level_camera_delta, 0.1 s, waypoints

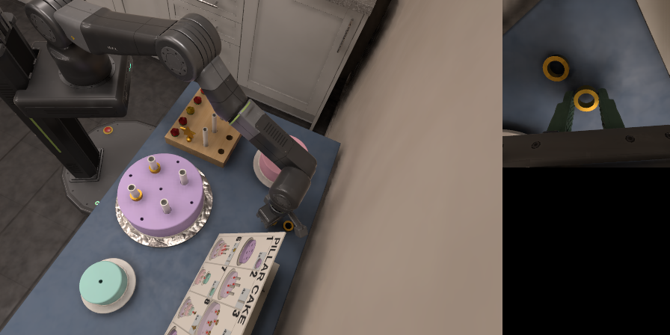R 154 845 281, 0 100 0, -81 0 -58, 30. Base. Camera 869, 9 88 47, 99 -11 0

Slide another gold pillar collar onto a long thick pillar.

R471430499500500500491 B500500500
